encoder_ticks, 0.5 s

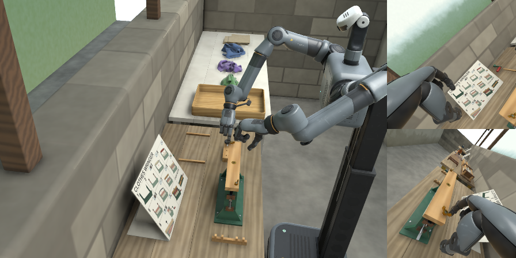R joints 107 28 -139 90 40 21 59, 539 56 244, 0 2 -100, 8 100 2, 37, tips 16 11 123, 27 86 125, 6 44 75, -13 40 67. L joints 34 146 -72 119 24 30 83, 444 493 511, 28 -7 -96, -93 23 -28, 26, tips 16 -18 124, 26 -75 125, 6 -44 75, -13 -40 67. Torso joints 827. Base. Camera 397 1559 1225, 18 -83 -53, -97 -22 2
3261,2366,466,3073,2506,2283,2718,37,16,11,123,27,86,125,6,44,75,-13,40,67,2437,3709,1232,3405,2319,2389,2991,26,16,-18,124,26,-75,125,6,-44,75,-13,-40,67,827,0,0,2048

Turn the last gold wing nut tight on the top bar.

3256,2423,487,3150,2491,2233,2688,33,16,12,123,26,79,124,6,44,75,-13,40,67,2438,3710,1230,3406,2319,2390,2990,25,16,-18,124,26,-75,124,6,-44,75,-13,-40,67,827,0,0,2047
